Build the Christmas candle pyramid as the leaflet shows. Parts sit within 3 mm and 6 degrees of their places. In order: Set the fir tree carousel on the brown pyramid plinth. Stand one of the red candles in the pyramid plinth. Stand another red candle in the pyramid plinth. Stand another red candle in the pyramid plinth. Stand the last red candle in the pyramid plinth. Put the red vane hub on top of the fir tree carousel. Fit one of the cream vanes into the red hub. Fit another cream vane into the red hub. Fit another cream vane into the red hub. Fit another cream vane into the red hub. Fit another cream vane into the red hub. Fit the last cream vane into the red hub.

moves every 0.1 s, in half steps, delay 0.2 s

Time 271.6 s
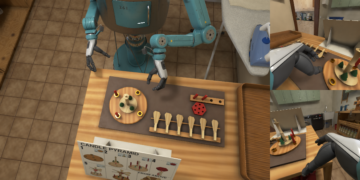C571 R445733374556566450436496423096t515488623i521606624m504606625e434720489 L519720335452574452431502572030t515475624i524431625m506430625e590706402

L620496498e593422564
L620496498e582410563
L622496497500498502500e570400561
L622496499e557392558
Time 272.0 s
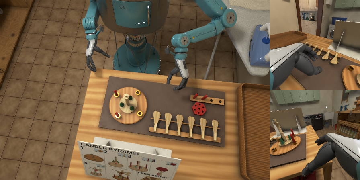C571 R445733374556566450436496423096t515488623i521606624m504606625e434720489 L545719334451573451430501572031t515476624i524430625m506430625e612692416

L620496500498498502500e543388550
L620496498
L620498498498498500500
L611502495500498502500
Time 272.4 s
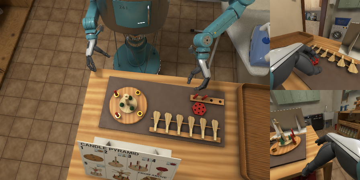C571 R445733374556566450436496423096t515488623i521606624m504606625e434719489 L571718334451572451429500571032t515476624i524430625m506429625e625669428

L578518490500498502500
L543536483
L512542481
L495536485
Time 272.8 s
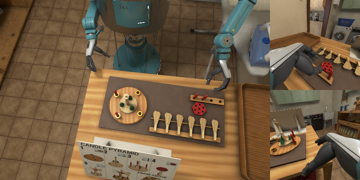C571 R445733374556566450436496423096t515488623i521606624m504606625e434719489 L594720332450571450429500570032t515476624i524430625m506429625e627654432

L492520491
hold
hold
L498500500
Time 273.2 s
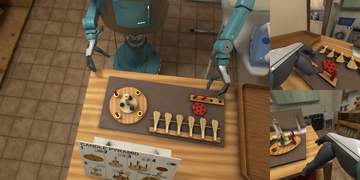C571 R445733374556566450436496423096t515488623i521606624m504606625e435719489 L595727329450571450429500570032t515476624i524430625m506429625e626662431

hold
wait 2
L493510493t500498500m500501500
L485520485t500494499i499502500m500502500
L482524481t500501500i499500500m500500501
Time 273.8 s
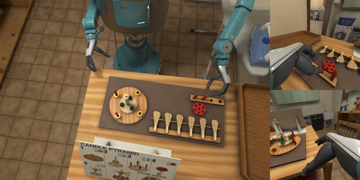C571 R445733374556566450436496423096t515488623i521606624m504606625e435719489 L595727329451571449428500570032t515476624i524430625m506429625e626663431

L482524481t500497500i499502500m500502500
L485522485t500500501i500501500
L487518486t500499500i501500500
L492512491t500495499i500503500m500504499
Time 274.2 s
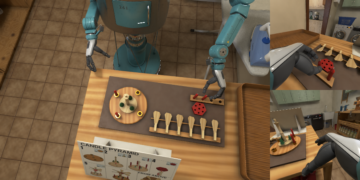C571 R445733374556566450436496423096t515488623i521606624m504606625e435719489 L591732326450571450429500570029t515474624i523430625m506430626e624671428

L495506497t500496500i500504500m500505500
L498504498
Lt500498500i500504500m500504500
L500500500t500497500i500504500m500504500
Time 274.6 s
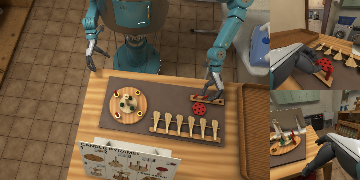C571 R445733374556566450436496423096t515488623i521606624m504606625e435719489 L589734324451571450428500570021t515470624i524433625m506434625e623675427

Lt500496500i500504500m500504500
Li500504500m500504500
Lt500497500i500504500m500504500
Lt500501500i500504500m501500500
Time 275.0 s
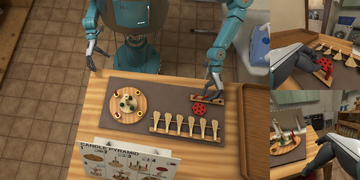C571 R445733374556566450436496423096t515488623i521606624m504606625e435719489 L589734323451571449428500570013t516467624i524438625m506440625e623676427

Li500505500m500499500
Li500505500
Lt500498500i500501500m500501500
L500496500t500493498i500501499m500503499
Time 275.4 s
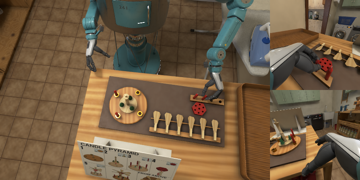C571 R445733374556566450436496423096t515488623i521606624m504606625e435719489 L589734324451571449428500570011t516467624i524442625m507440625e623676427

L500474500t500492498m500504499
L500448500i499502499
L496416499t501493499i499504499m499504499
L489396496t501492498m499505498
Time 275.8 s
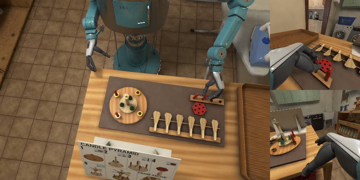C571 R445733374556566450436496423096t515488623i521606624m504606625e435719489 L589732324451571449428500570009t515466624i524443625m507441625e623674427

L467392490i499505499
L442402485t501491497i499505498
L414428479500502500500t501490497m500505498e482536455
L395454475500504500500t501489496i499506497m500506497
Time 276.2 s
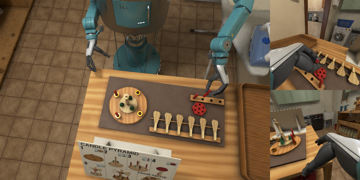C571 R445733374556566450436496423096t515488623i521606624m504606625e435719489 L584709322451571449428500570007t516465624i524443626m506442625e625665427

L382478471t501488496i499506498
L379496470
L379508470500502502500
L381516469e420554421
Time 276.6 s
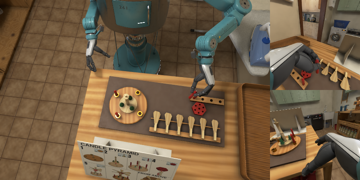C571 R445733374556566450436496423096t515488623i521606624m504606625e435719489 L561701317450571450430500571007t516465624i524444625m506442625e618677414

L384524471500502500500
L384530473
L386538473500502500500
L388542472e407530456
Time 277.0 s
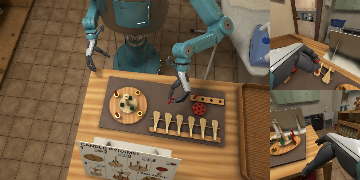C571 R445733374556566450436496423096t515488623i521606624m504606625e435720489 L535705311449571451431499572007t516465624i524444625m506442625e601690397

L390544474498502500500e409522464
L397544476e410520472
L419544482500502502500e429518482
L446542487
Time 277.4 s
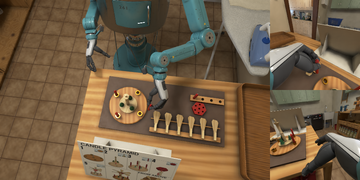C571 R445733374556566450436496423096t515488623i521606624m504606625e435719489 L514713306448571452431500573007t516465624i524444625m506442625e580697387

L474540493
L491534498
L498520500
hold
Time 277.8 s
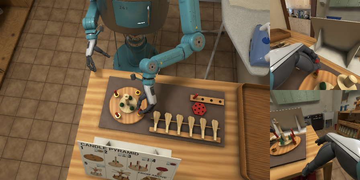C571 R445733374556566450436496423096t515488623i521606624m504606625e435720489 L501723303448571453432499573007t516465624i524444625m506442625e568700385

hold
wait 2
L500506500506500489500
L498510498510500478500
L498510498507500482500
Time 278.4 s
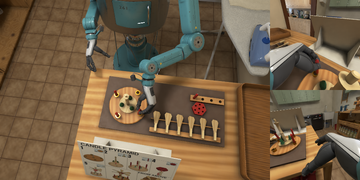C571 R445733374556566450436496423096t515488623i521606624m504606625e435720489 L501724303447571452432499573007t516465624i524444625m506442625e568701386

L498508500
L502510500t500489497
L500514500
L500516500
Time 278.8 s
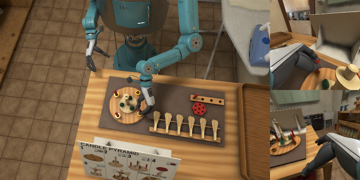C571 R445733374556566450436496423096t515488623i521606624m504606625e435720489 L501727303456578456432503573007t516465624i524444625m506442625e565700384

L500518500
L500518500
L500518500
L500514500
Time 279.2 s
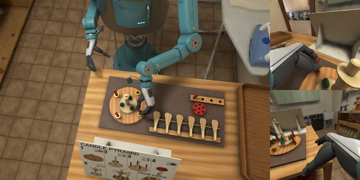C571 R445733375556566450436496423096t515488623i521606624m504606625e435720489 L500729303455578455432503573007t516465624i524444625m506442625e564701384

L500510500
hold
hold
hold
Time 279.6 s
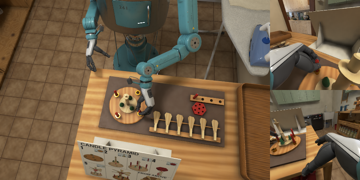C571 R445733375556566450436496423096t515488623i521606624m504606625e435720489 L500731303455577455432503573006t516465624i524444625m506442625e564702385

L502506500t499494498i499503499m500503499
L502504500t500501500i500501500m500501500e505494497
Li500499500m500499500
Lt500501500i500498500m500498500
Lt500501500i500497500m500497500
Lt500502500i500497500m500497500
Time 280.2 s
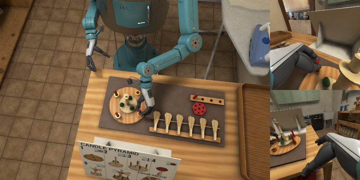C571 R445733374556566450436496423096t515488623i521606624m504606625e435720489 L501731303455578455432503573009t516466624i524443625m506442625e565701384

L500500500t499509500i500490500m500492500
Lt499508500
Lt499506500
Lt500502500
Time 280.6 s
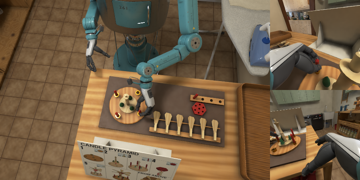C571 R445733374556566450436496423096t515488623i521606624m504606625e435720489 L501731303456578456432503573016t516469624i524439625m506437625e564701384

L500496502
L510482510
L522466520
L534458528
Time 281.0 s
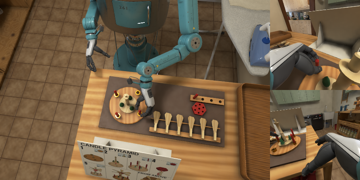C571 R445733374556566450436496423096t515488623i521606624m504606625e435720489 L501730303456578456432503573028t515475624i524432625m506432625e565701384

L547460531i500499500m500499500
L570470534498500502500e575492525
L593484536499500504500t500501500e594490540
L608492537499498504500m500499500e603486554
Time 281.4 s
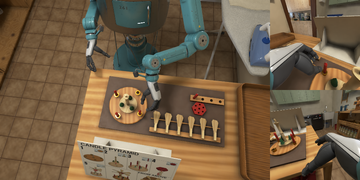C571 R445733374556566450436496423096t515488623i521606624m504606625e435720489 L510722309455578455432503573028t515475624i524431625m506432625e573700386

L612494538499498504500i500499500e603478562
L614496540499498504500e602468569
L614496540499498504500t500501500m500499500e597458576
L614496538496498503500e592444579
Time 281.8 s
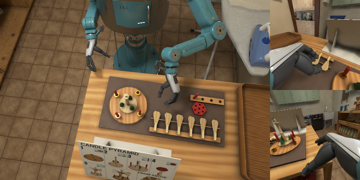C571 R445733374556566450436496423096t515488623i521606624m504606625e434719489 L533720317453575454431502572030t515476624i524431625m506431625e595697397

L614494538496498503500
L614496540499498504500
L614496540499498504500
L614496538499498504500
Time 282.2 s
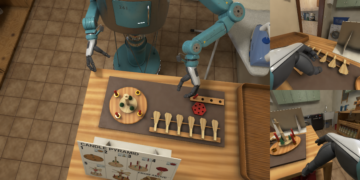C571 R445733374556566450436496423096t515488623i521606624m504606625e434720489 L555719324452573452430502571031t515476624i524430625m506430625e615685414

L607500533498498502500
L575518519498498502500
L540536504
L511540492
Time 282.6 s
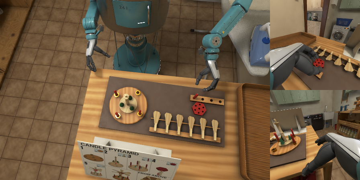C571 R445733375556566450436496423096t515488623i521606624m504606625e434720489 L581719333451571450429500570031t515476624i524430625m506430625e626663429

L495536487
L494522491
L497508496
hold
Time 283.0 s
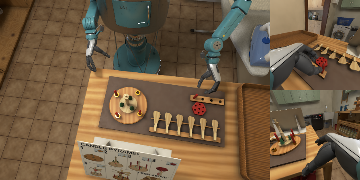C571 R445733374556566450436496423096t515488623i521606624m504606625e435720489 L583727331450571450429500570031t515476624i524430625m506430625e626665429

hold
hold
L493508493500498500500
L485518485t500498500i500502500m500502500
L482524481t500496500m500501500
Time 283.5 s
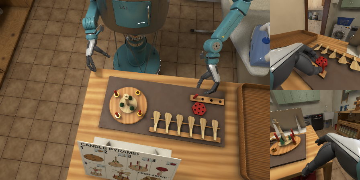C571 R445733374556566450436496423096t515488623i521606624m504606625e435720489 L583727331450571450429500570031t515476624i524430625m506430625e625667429

L482526483t500497500m500502500
L485522485e489528484
L489518486t500494498i499503499m500503499e489522486
L492512489t500495500i500505500m500504500e492516491
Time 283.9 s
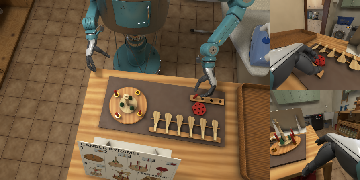C571 R445733374556566450436496423096t515488623i521606624m504606625e435720489 L579732328451571450428500570027t515474624i524432625m506431625e623675426

L495508495t500496500m500504500e495510495
Lm500503501
Lt500497500i500505500m500504500
Lt500497500i500505500m500504500
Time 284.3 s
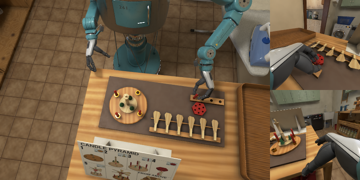C571 R445733374556566450436496423096t515488623i521606624m504606625e435719489 L577734325451571449428500570019t515469624i524436625m506435625e621678424

Lt500496500i500505500m500505500
Lt500496500i500505500m500505500
Lt500499500i500505500m500505500
Li500501500m500501500
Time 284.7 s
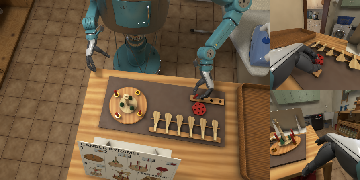C571 R445733374556566450436496423096t515488623i521606624m504606625e435719489 L577735325451571449428500570012t515467624i524440625m506439625e621678424

Lt500494498i499502499m500502499
Lt501488496i499503498m500503498
Lt501485495i498505497m499505497
L500498500t501487496i499506498m499506497
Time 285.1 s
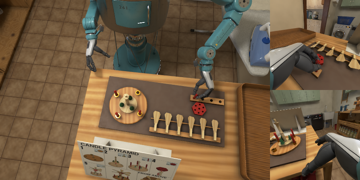C571 R445733374556566450436496423096t515488623i521606624m504606625e435719489 L577734325451571449428500570010t515467625i524443626m506441626e621678424

L500480500
L500462500
L492454500
L480456500
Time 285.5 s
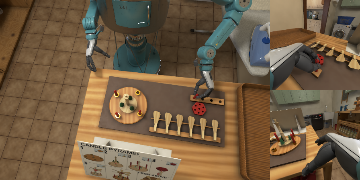C571 R445733374556566450436496423096t515488623i521606624m504606625e435719489 L577734325451571449428500570007t515464624i524443625m506441625e622677424

L452468504500504500500
L422480506500508500500
L399488507500510500500
L389490507500512500500e467550458
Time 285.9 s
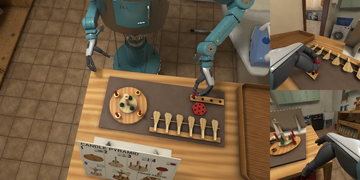C571 R445733374556566450436496423096t515488623i521606624m504606625e435719489 L572724326450571450429500570007t515464624i524444625m506441625e622675423

L387492509500512500500
L387492509500512500500
L387492509500512502500
L387492507500512502500e437548450
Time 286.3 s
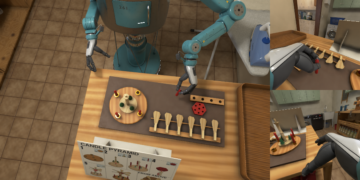C571 R445733374556566450436496423096t515488623i521606624m504606625e435720489 L552722328447571454434500575007t515464624i524444625m506441625e615686415

L387492509500512500500e432542447
L389492509500510500500e426538448
L389492509500510502500e420534451
L393492508500512502500e420528457
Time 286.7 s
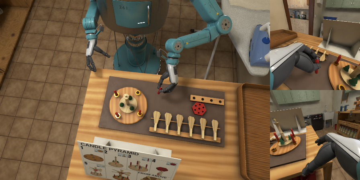C571 R445733374556566450436496423096t515488623i521606624m504606625e435720489 L524720330443571459442500581007t515464624i524444625m506441625e601697404

L416504507500510500500e435522473
L444516504500506500500e454516487
L470524502e477512499
L488528502
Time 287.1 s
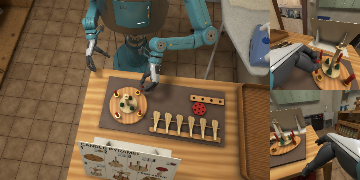C571 R445733374556566450436496423096t515488623i521606624m504606625e435720489 L504719332439571463448499585007t515464624i524444625m506441625e585704396

L498520500
hold
hold
hold
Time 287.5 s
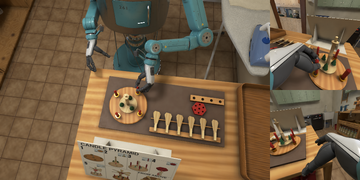C571 R445733374556566450436496423096t515488623i521606624m504606625e435720489 L498724332439571464449499586007t515464624i524444625m506441625e582706396

hold
L498506500500500492500
L496510501501500484500
L496510501
L498508500
